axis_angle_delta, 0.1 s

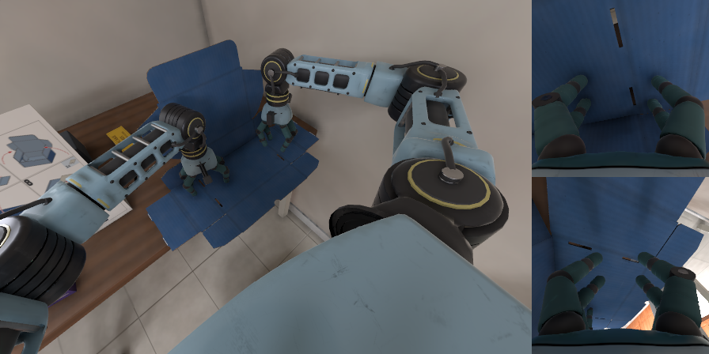R 440 -357 831, -13 8 -99, -90 -42 8, 44, tips 19 -30 131, 19 30 131, -19 30 131, -19 -30 131. L 470 -118 796, 1 1 -100, 20 98 1, 82, tips 18 48 131, 19 -50 130, -19 -51 131, -19 48 131. Base. Head -39 55. Camera 108 -47 1293, 44 -35 -82, -63 -78 0

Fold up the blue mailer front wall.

right position: -2.8 5.5 0.2; rotation: -0.27 -0.36 -0.89 17.7; gripper: 4.5; thumb: 0.0 0.0 0.0; index: 0.0 0.0 0.0; middle: 0.0 0.1 0.0; ring: 0.0 0.0 0.0
left position: -0.2 0.2 -1.1; rotation: 0.99 0.09 0.06 0.7; gripper: 8.1; thumb: 0.0 0.0 0.0; index: 0.0 0.1 0.0; middle: 0.0 0.4 0.1; ring: 0.0 -0.1 0.0
base: 0.0 0.0 0.0
